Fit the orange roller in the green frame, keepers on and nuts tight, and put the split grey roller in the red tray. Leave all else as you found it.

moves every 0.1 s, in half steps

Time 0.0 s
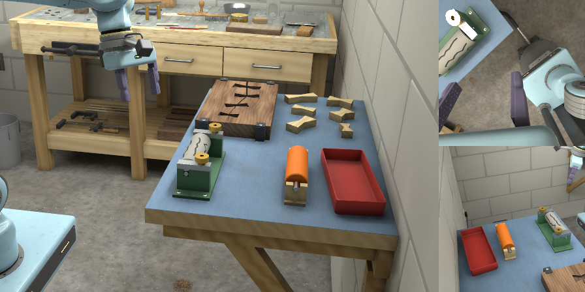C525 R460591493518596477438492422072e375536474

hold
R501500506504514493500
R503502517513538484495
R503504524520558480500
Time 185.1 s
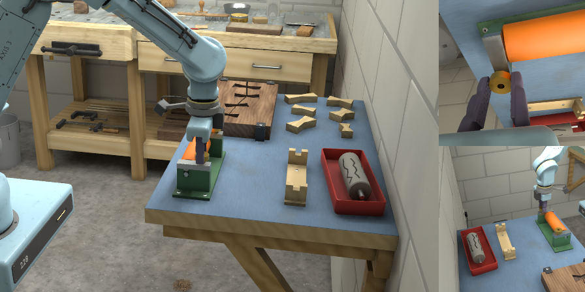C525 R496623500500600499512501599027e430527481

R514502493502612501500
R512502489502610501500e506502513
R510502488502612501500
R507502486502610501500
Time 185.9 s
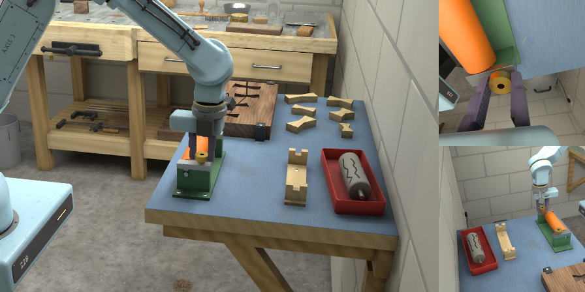C525 R499623496500600500594500466027e430527491

R493502486499612502500
R490504489501610503500
R488504492502612501500
R492504495501584503500
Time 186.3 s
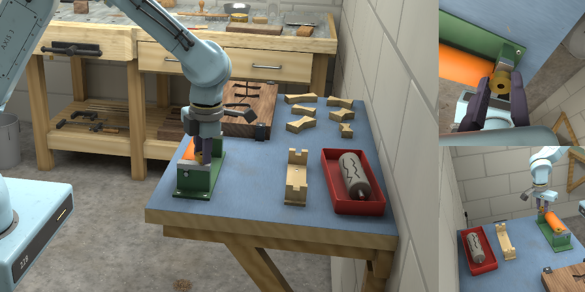C525 R497623493501600500537499407027e429527496

R495502497501538503500
R498502499
hold
R500502500500498500511
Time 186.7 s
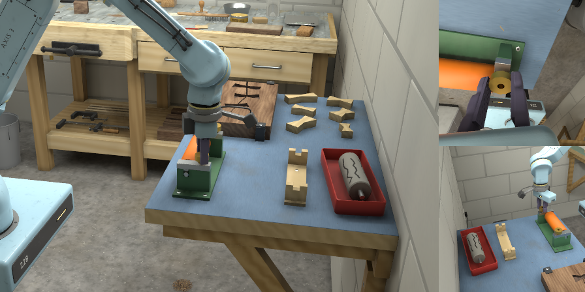C525 R496623493500600500521500402027e428527498

hold
hold
hold
hold
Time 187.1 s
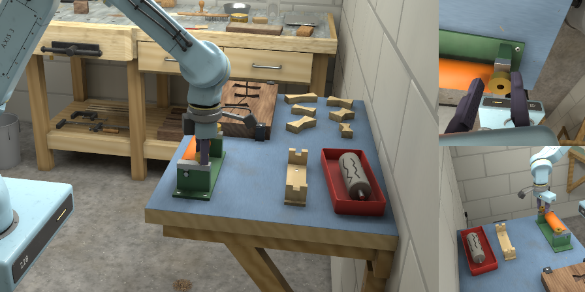C525 R496624493500600500521499402038e428527498

R501500498500490500500
R504500493500476500500e504502483
R509500497500448500500
R512500503500416500500
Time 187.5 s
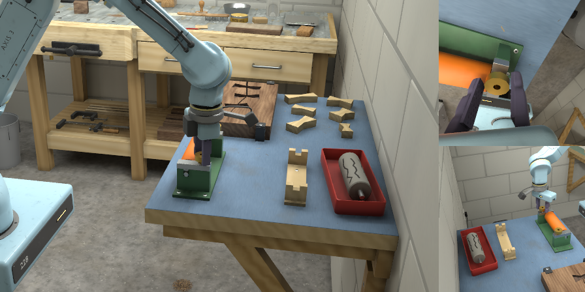C525 R497624492500600500542500409038e429527495

R512500510500398500500
R512500510500394500500
R508500513500390500500
R505500518500390500500
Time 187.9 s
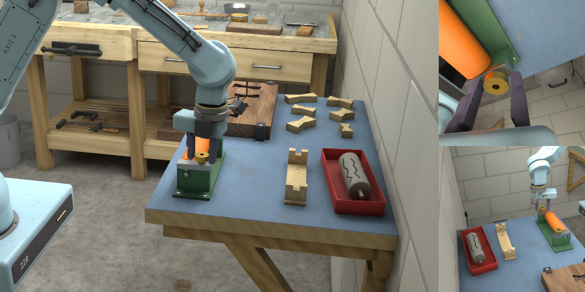C525 R500624495500600500594500466038e431528491

R501500517501390498500
R498500518500392500500
R495500516500392500500
R493500514500392500500e501500472
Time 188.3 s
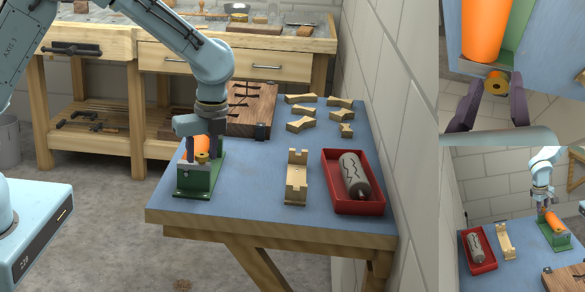C525 R500624498500600500593500537038e432528487

R488500511500392500500
R486500510500394500500
R485500509500390500500
R484500502501394498500
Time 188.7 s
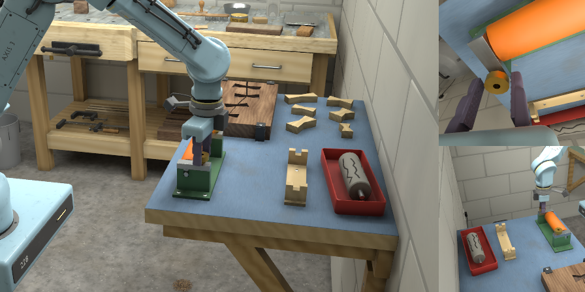C525 R497624501500600500526500596038e431528481

R484500499501392498500
R483500496500392500500
R484500495498392499500
R485500490500394500500
